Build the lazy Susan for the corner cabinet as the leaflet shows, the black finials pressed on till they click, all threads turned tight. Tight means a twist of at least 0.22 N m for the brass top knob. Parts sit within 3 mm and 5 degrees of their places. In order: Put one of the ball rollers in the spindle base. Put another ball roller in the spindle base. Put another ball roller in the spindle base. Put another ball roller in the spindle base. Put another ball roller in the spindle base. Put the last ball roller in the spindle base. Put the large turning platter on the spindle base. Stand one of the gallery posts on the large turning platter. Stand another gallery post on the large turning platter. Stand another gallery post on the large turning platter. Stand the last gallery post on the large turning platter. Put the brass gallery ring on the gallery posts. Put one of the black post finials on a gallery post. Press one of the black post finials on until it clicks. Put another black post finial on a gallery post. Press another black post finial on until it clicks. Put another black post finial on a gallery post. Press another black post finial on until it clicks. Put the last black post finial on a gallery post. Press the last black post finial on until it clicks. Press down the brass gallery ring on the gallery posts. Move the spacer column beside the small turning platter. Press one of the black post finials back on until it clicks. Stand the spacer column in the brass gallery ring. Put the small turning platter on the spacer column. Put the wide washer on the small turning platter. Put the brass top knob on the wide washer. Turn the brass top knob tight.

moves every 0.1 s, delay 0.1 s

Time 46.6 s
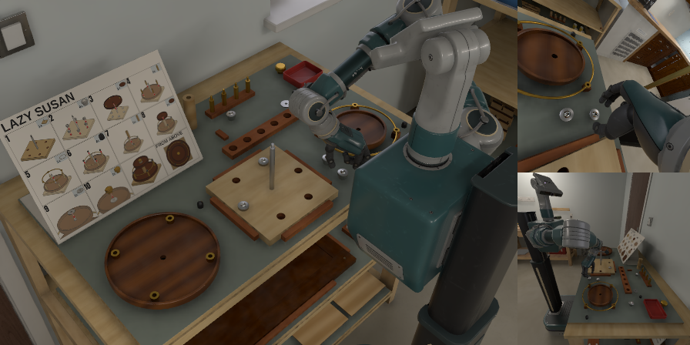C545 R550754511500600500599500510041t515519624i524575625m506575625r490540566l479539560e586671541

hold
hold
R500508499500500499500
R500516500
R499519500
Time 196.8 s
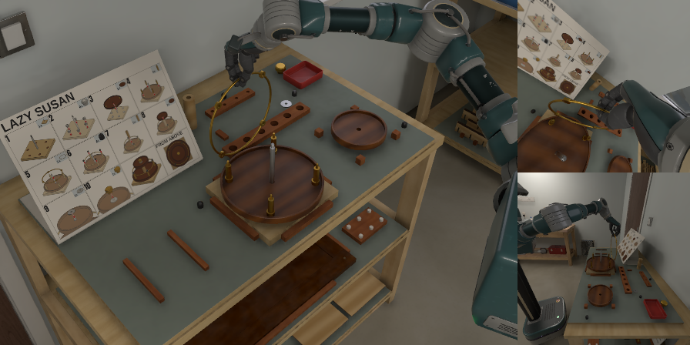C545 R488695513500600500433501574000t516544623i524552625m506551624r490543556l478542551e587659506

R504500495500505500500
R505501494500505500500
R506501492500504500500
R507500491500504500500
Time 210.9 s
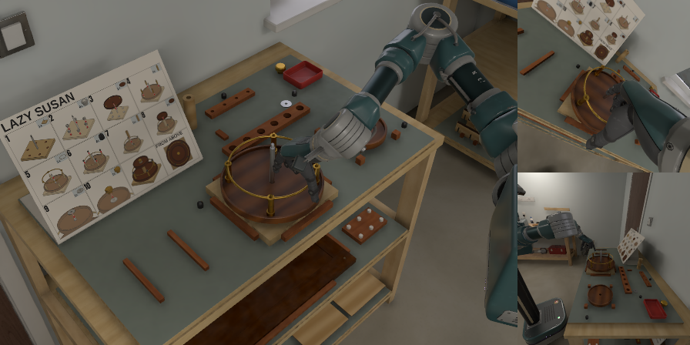C545 R517730469500600500432500573072t515488623i515605624m506543574r490540566l479539560e585666515

R478491493t500517501i500483501
R463509489t500514501i500486501
R454521488t500511500i500489500
R453523490t500512500i500488500
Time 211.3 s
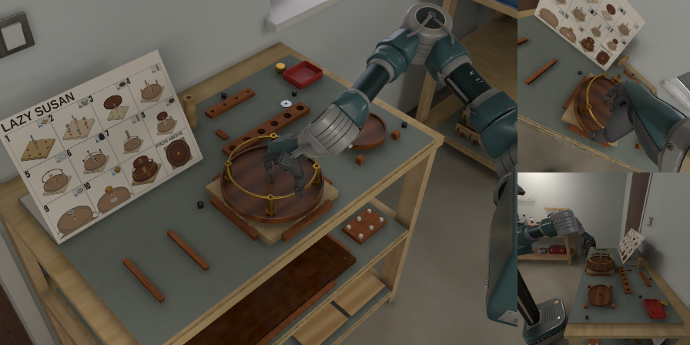C545 R509727467500600500432501573047t516504624i515589625m506543574r490540566l479539560e579665511

R455524495t500514500i500489500
R456524501t500512500i500489500
R457525511t500509500i500489500
R459525519t500508500i500494500
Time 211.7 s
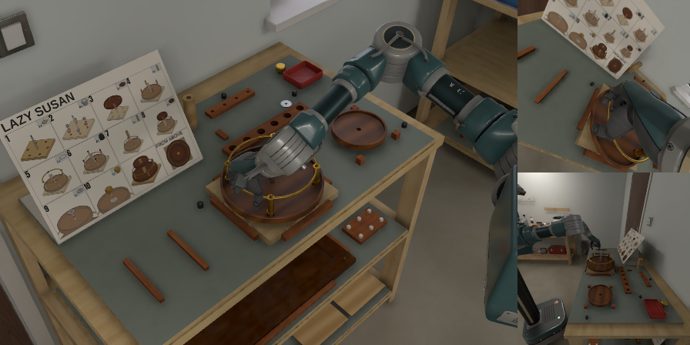C545 R491736464501600500432501573029t515516625i515577626m506543574r490540566l479539560e565671502

R463524527t500502500i500495500
R467523532t500503500
R470522534t500502499i500495499m500500499
R473521533501500501500t500508498i501491498m500500497r500500498l500501498
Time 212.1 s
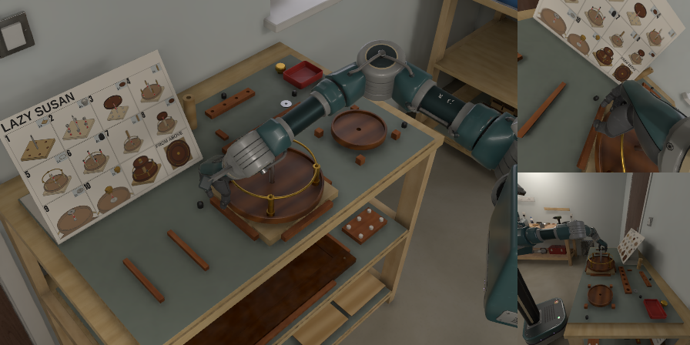C545 R472748475501600499432501573017t515524625i515569626m506543574r490540566l479539560e559678498

R480519525t500502500i499500500m499500500r500500501l501500500
R488516515m500500501r500500501
R496509506i499504501l500500501
hold
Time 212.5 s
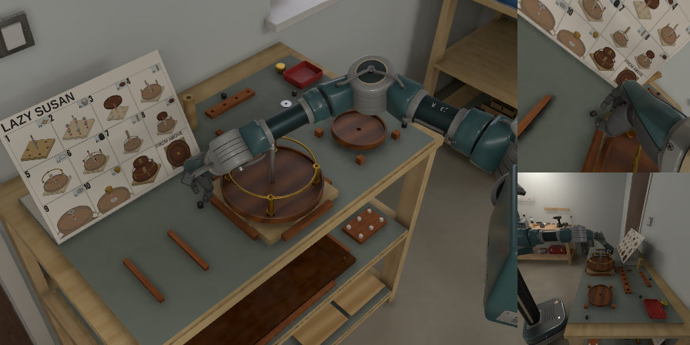C545 R463756485501600500432501573012t515527624i515566625m506543574r490540566l479539559e556685495

hold
hold
hold
R500507499501500500500
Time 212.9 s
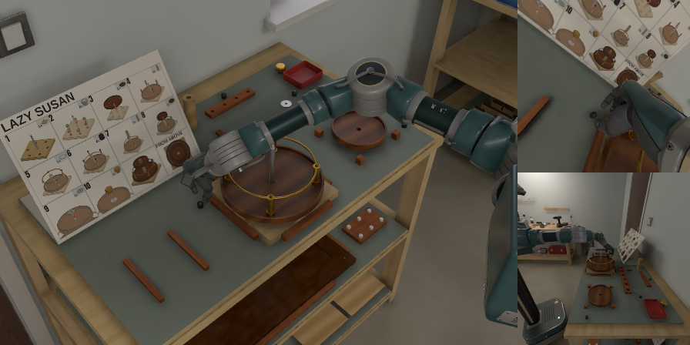C545 R463757486500600500432500573014t515527625i515567626m506543574r490540566l478539560e556686495

R499514498
R500517498
R500514499
R501509499
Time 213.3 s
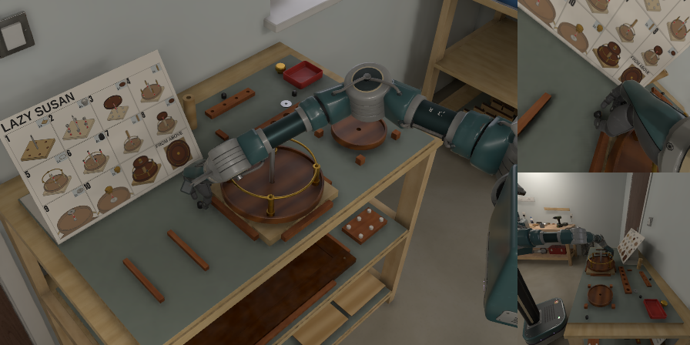C545 R462762486501600501432500573014t515527625i515567626m506543574r490540566l478539560e555688494

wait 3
Ri500501500
Rt499499500
hold
hold
Rt500503500i500497500
Rt500505500i500495500
hold
